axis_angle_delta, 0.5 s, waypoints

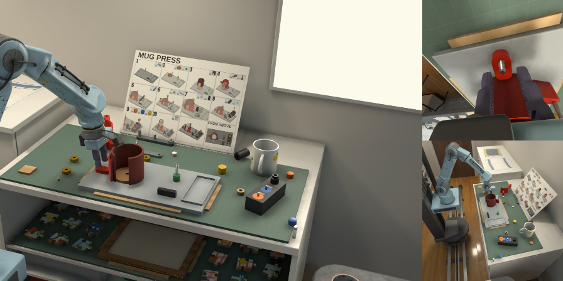R 478 -185 922, -2 -14 -99, 100 -3 -1, 31. Base. Camera -824 -861 1762, 86 22 -46, 27 -96 5

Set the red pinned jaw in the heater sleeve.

position: 13.9 6.2 4.5; rotation: 0.12 -0.04 -0.99 32.6
